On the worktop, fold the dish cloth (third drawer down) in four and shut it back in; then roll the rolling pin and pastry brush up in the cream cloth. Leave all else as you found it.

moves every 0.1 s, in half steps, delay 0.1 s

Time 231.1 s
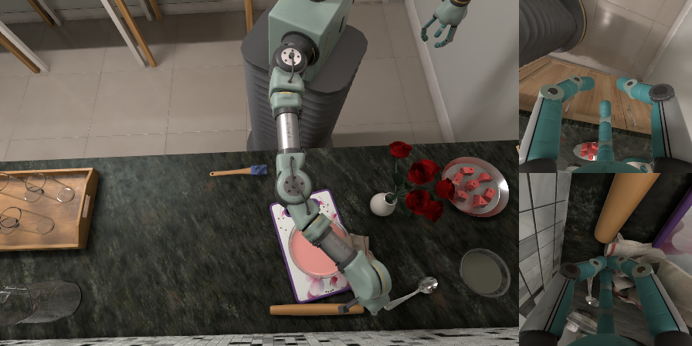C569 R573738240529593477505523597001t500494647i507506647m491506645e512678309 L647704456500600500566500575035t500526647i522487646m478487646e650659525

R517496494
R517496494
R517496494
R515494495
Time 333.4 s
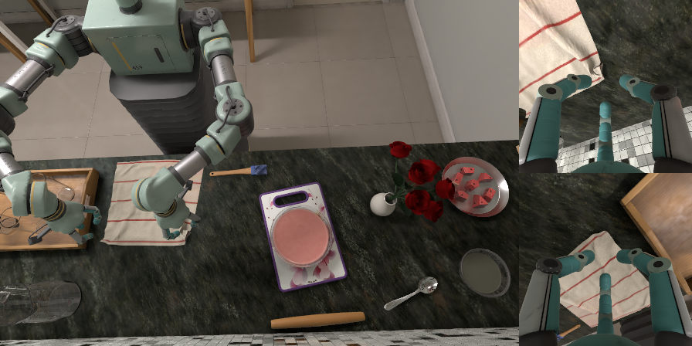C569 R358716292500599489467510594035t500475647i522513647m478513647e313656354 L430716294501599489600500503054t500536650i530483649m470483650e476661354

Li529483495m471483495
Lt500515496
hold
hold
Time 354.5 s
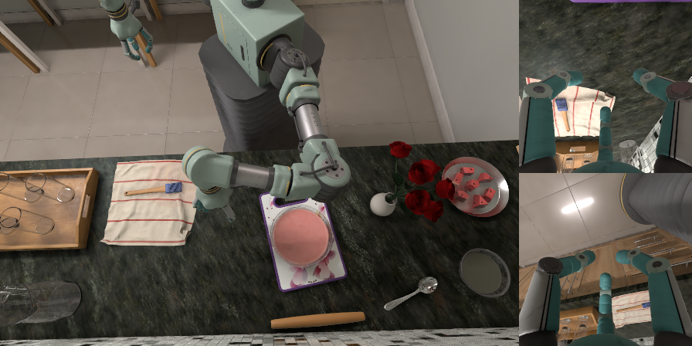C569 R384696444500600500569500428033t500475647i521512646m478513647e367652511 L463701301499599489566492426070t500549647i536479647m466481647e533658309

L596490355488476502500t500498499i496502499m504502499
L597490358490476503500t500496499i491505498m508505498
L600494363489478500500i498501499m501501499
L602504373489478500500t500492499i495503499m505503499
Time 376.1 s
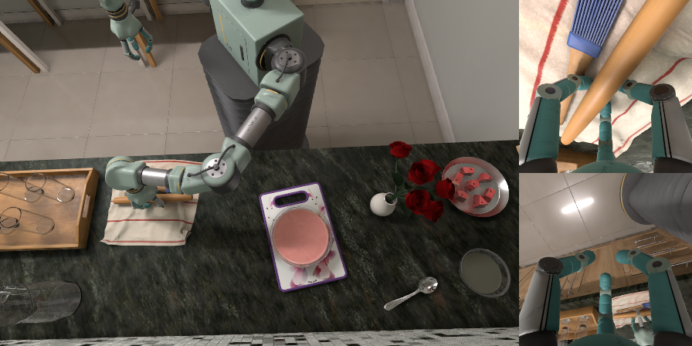C569 R384696445500600500569500428033t500475647i521512646m478513647e367652511 L396741319500600493589497454034t500524645i524486646m480488645e466677320

L504496501
hold
hold
Lt500496499i489507496m506500498
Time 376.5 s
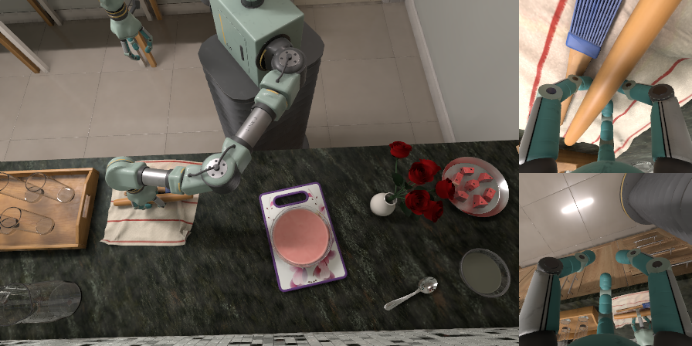C569 R384696445500600500569500428033t500475647i521512646m478513647e367652511 L396741319500600493589497454031t500522645i524486646m481492644e467677320

Lt500499500i492505497m503498499
Lt500507501i499500499m496494501
Lt500512502i506497500m490490502
Lt500512501i507496500m489490502
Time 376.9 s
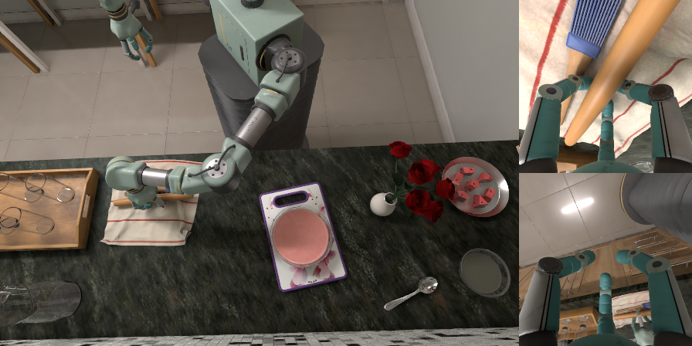C569 R384696445500600500569500428033t500475647i521512646m478513647e367652511 L396741319500600493589496454033t500523645i524486647m480492644e467677320

Lt500510501i507496500m491492501
Lt500504500i506497500m496497501
Lt500501500
Lt500499500i503498500
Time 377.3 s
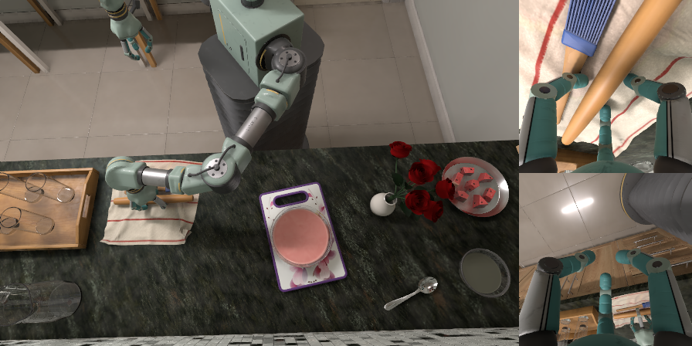C569 R384696445500600500569500428033t500475647i521512646m478513647e367652511 L396741319500600493589497454056t500537647i530482646m469482646e467677320

L502494501
L502488501
L504474501
L504460501i499501501
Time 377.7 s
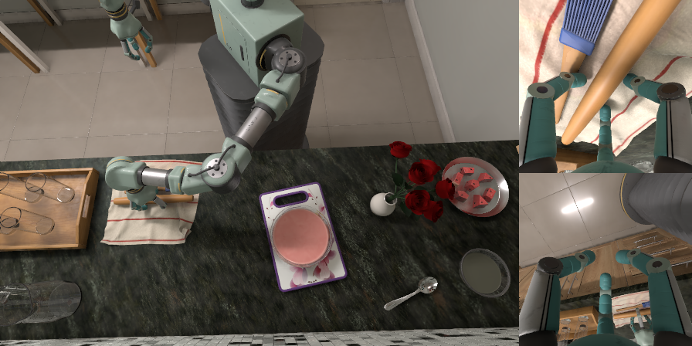C569 R384696445500600500569500428033t500475647i521512646m478513647e367652511 L396740319500600493589497454057t500536647i533481646m469482647e467677320

L510444508500502500500i498501500
L517434516500504500500t500498500m503502500
L534430533502512501500t500489500i492505500m509506500
L551432550503518499500t500498500i497502500m503502499
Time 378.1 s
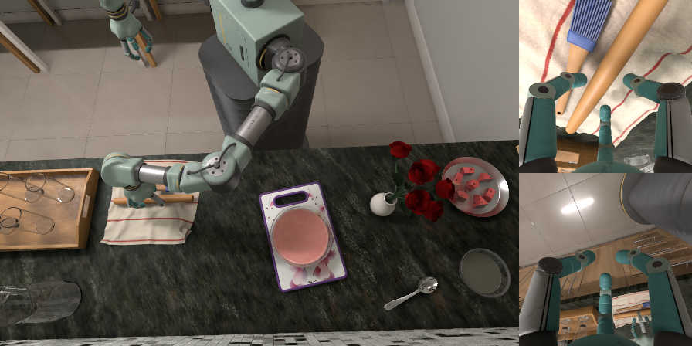C569 R384696445500600500569500428033t500475647i521512646m478513647e367652511 L397733320500600493588496453055t500535647i532482646m469482647e467672320

L571436571504526500500t500495498i492505498m508505497
L584440587504532500500t500496500i496502500m504502500
L595444598505536498500t500496500
L599444602505538498500t500497501i498501501
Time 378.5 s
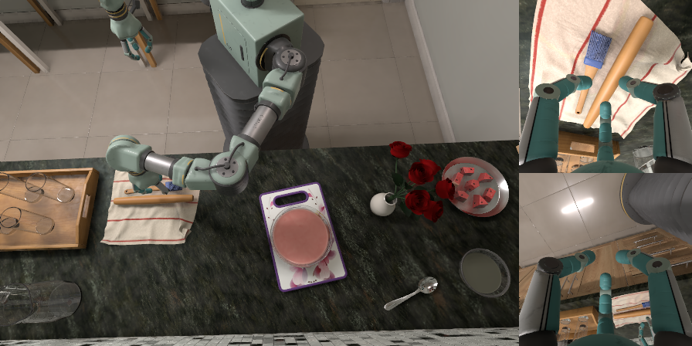C569 R384696445500600500569500428033t500475647i521512646m478513647e367652511 L405724329499600494582497443039t500528646i524486646m477487645e475667316

L601446603505538498500t500498499i496502499m504502499
L601446603505538498500t500499500i499501500m501500500
L595450596505534498500i499501500
L585454585505532498500
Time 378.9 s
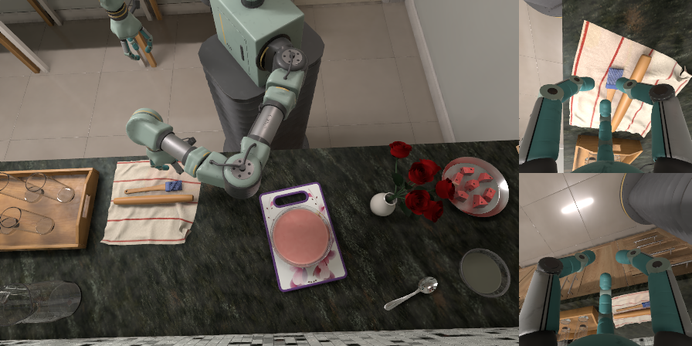C569 R384696445500600500569500428033t500475647i521512646m478513647e367652511 L420715345499600497569498428033t500525646i522487646m480488646e483663313

L566464567505524498500m499500500
L547474549505518498500
L528484528
hold
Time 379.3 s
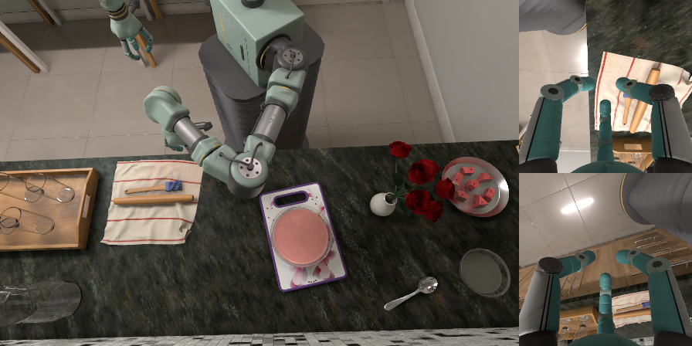C569 R384696445500600500569500428033t500475647i521512646m478513647e367652511 L432709356499600499558499418034t500525646i522488646m479488647e485660312

L507496505
hold
L504498501
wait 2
B501498504
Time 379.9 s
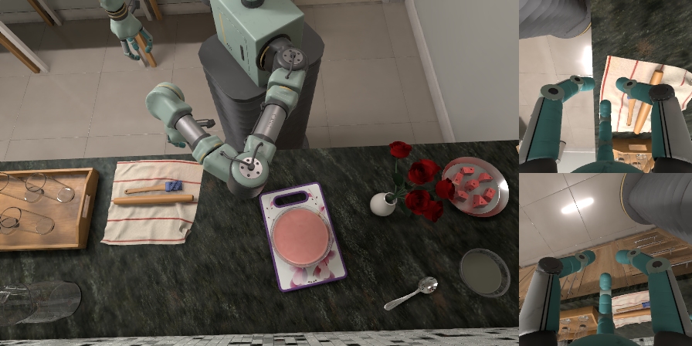C569 R384696445500600500569500428033t500475647i521512646m478513647e367652511 L433709358500600500556500417034t500525646i522488646m479488647e486660312

B504493511
B507487521
B511480531
B515475541
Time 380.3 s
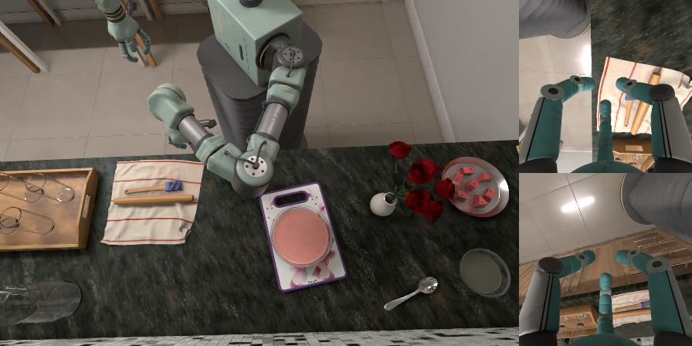C569 R382696442499600500572500431033t500475647i521512646m478513647e363652509 L434709357500600500559500419034t500525646i522488646m479488647e487660313

B518469550
B521465558
B524461565
B527458571
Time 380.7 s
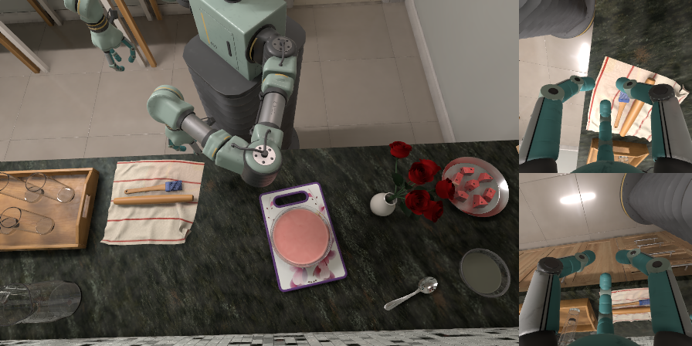C569 R369696432500600500582500442033t500475647i521512646m478513647e343652496 L434709356500600500571500429034t500525646i522488646m479488647e493660320

B529454576
B530452581
B531450584
B532449585
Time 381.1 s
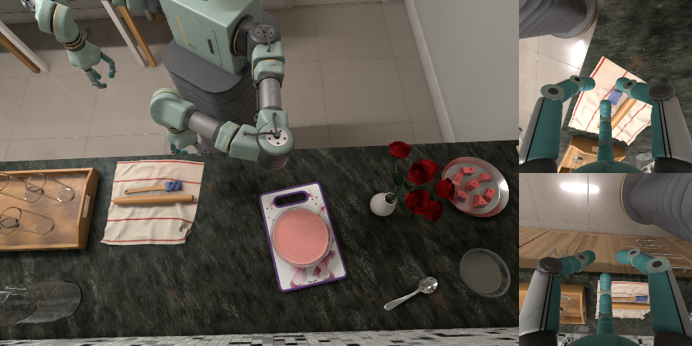C569 R354696410500600500593500464033t500475647i521512646m478513647e310652463 L435709353500600500586500449034t500525646i522488646m479488647e502660334

B533449585
B533450585
B532450584
B530452581
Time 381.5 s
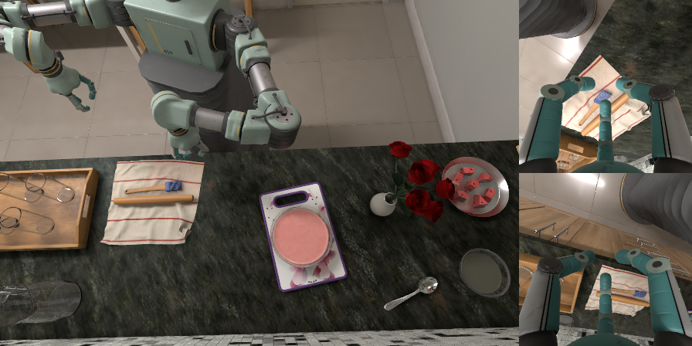C569 R344696390500600500599500485033t500475647i521512646m478513647e293652437 L436709351500600500595500469034t500525646i522488646m479488647e506660345

B528455576
B526458570
B524461564
B521465557
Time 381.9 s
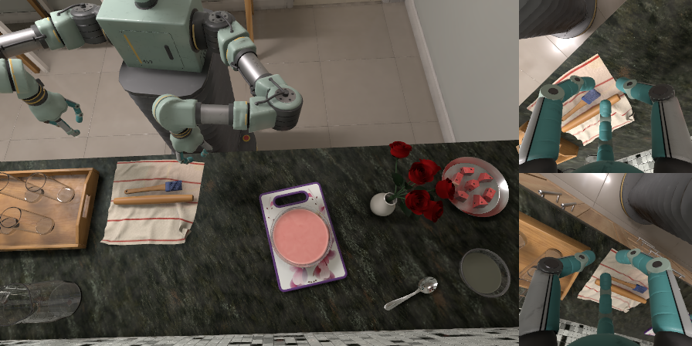C569 R340696368500600500600500507033t500475647i521512646m478513647e280652401 L438709350500600500599500490034t500525646i522488646m479488647e507660359

B518470549
B514476540
B511482531
B507487521
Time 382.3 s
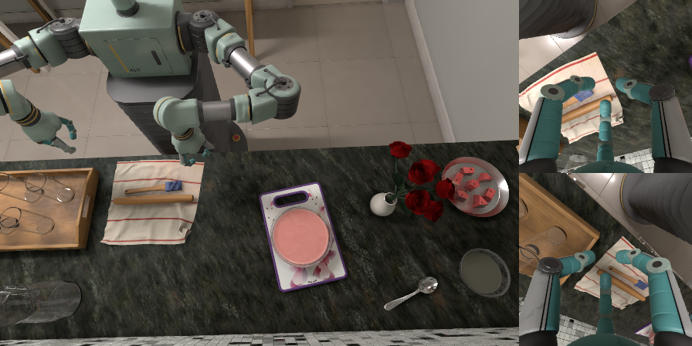C569 R340696353500600500598500520033t500475647i521512646m478513647e276652377 L439709349500600500600500503034t500525646i522488646m479488647e507660368

B504493511
hold
hold
hold
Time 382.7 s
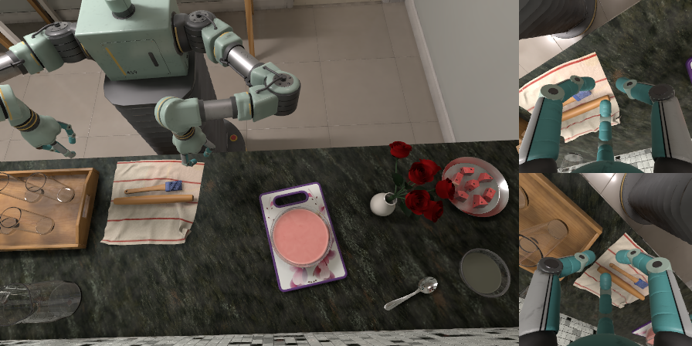C569 R341696351500600500597500523033t500475647i521512646m478513647e275652370 L440709349500600500600500506034t500525646i522488646m479488647e507660370

hold
hold
hold
hold
